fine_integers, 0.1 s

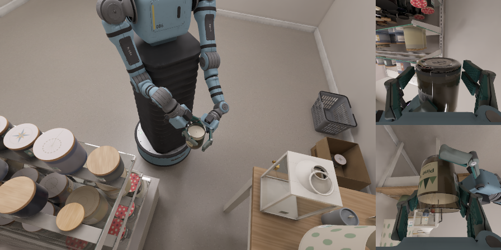R 497 -82 936, 52 44 -73, -64 77 1, 78. L 496 -96 890, 35 -93 -7, 94 35 0, 102. Camera 828 -395 1636, -46 35 -82, 53 85 7
49738,-8243,93595,-8251,22772,3321,7791,49580,-9619,89009,9827,14210,-9126,10211

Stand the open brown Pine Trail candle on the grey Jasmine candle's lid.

49674,-8263,93781,-8247,22751,3304,6345,48944,-8102,89031,9831,14191,-9116,10210
